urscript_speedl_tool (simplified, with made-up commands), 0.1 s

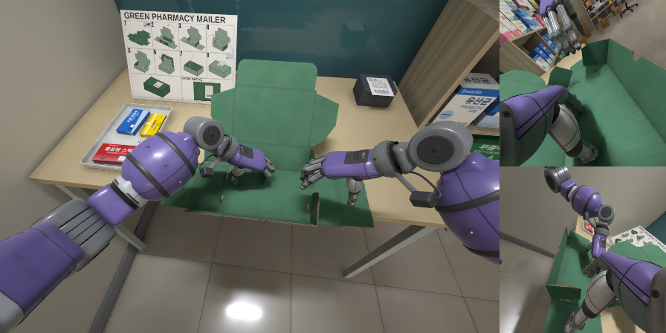R 178 434 259, -3 100 2, -91 -3 42, 94, tips 15 -8 124, 21 101 125, 5 101 125, -12 102 122. L 6 530 356, 1 100 6, -100 1 -9, 70, tips 16 -3 124, 21 -89 125, 4 -87 125, -13 -89 122. Base. Head 7 53. Camera 546, 0 79 61, 100 0 0

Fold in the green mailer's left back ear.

right: speedl(in_tool([0.000, 0.000, 0.000, 0.00, 0.00, 0.00]), a=5)
right: rq_move(5)
right: set_thumb([0.000, 0.000, 0.000])
right: set_index([0.000, 0.000, 0.000])
right: set_middle([0.000, 0.000, 0.000])
right: set_ring([0.000, 0.000, 0.000])
left: speedl(in_tool([0.000, 0.000, 0.000, 0.00, 0.00, 0.00]), a=5)
left: rq_move(80)
left: set_thumb([0.000, 0.000, 0.000])
left: set_index([0.000, 0.000, 0.000])
left: set_middle([0.000, 0.000, 0.000])
left: set_ring([0.000, 0.000, 0.000])
set_base([0.000, 0.000, 0.00])
set_head([0.00, 0.00])
